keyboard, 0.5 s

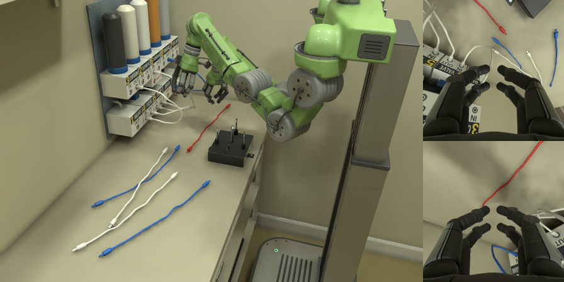R 20 748 1527, -10 97 20, -94 -3 -34, 11, tips 18 -13 147, 18 13 146, -18 14 146, -18 -13 146. L -113 622 1328, -30 95 -12, 34 -1 -94, 12, tips 18 14 146, 18 -14 146, -18 -14 146, -18 14 146. Base. Camera 1691, 0 54 84, 100 -1 0

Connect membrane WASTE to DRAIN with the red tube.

R> d27 f44 w67 k8 e30 l2 x1 L> d67 f94 w6 i3 q27 l7 x1
